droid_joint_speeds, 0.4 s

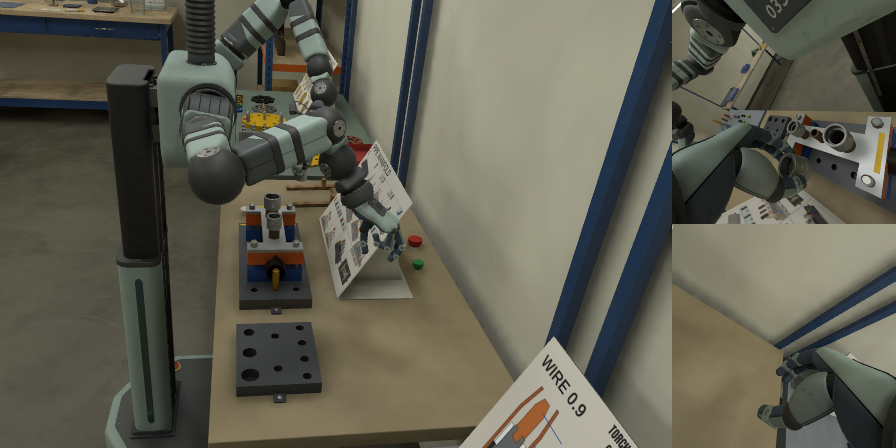R joints 170 90 26 126 84 23 -32, 408 -430 250, 0 0 -100, 90 -43 0, 40, tips 13 13 105, 20 66 106, 6 65 105, -9 34 55. L joints 141 8 38 125 -10 -25 -86, 295 -30 254, 0 0 -100, 47 88 0, 25, tips 13 -20 104, 20 -57 105, 5 -57 105, -8 -36 47. Torso joints 820. Base. Camera 131 -1363 808, 17 87 -46, 98 -15 8

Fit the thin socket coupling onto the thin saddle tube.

[-0.01, -0.01, 0.00, 0.00, -0.01, 0.00, 0.01, 0.50, 0.000, 0.000, 0.000, 0.000, 0.000, 0.000, 0.000, 0.000, 0.000, 0.000, 0.000, 0.000, -0.23, -0.54, 0.26, -0.08, -0.05, 0.14, -0.21, 0.88, 0.000, 0.000, 0.000, 0.000, 0.000, 0.000, 0.000, 0.000, 0.000, 0.000, 0.000, 0.000, 0.000, 0.000, 0.000, 0.000]
